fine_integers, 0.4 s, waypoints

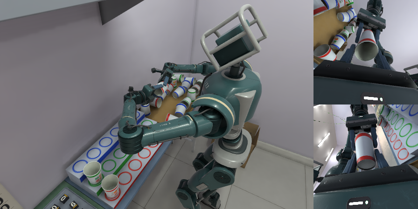R 391 -11 1118, -33 94 -10, 50 8 -86, 51. L 390 37 1122, -21 -96 -19, -38 -10 92, 60. Base. Camera -64 815 1703, 41 -69 -60, -86 -51 -1
39073,-1060,111777,-15236,-6979,-1405,5064,39003,3671,112244,16892,-4972,1066,5966,0,0,0

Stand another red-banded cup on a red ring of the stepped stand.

39159,-1057,111701,-15258,-6969,-1405,7396,38996,3681,112257,16877,-4977,1063,5805,3,0,0
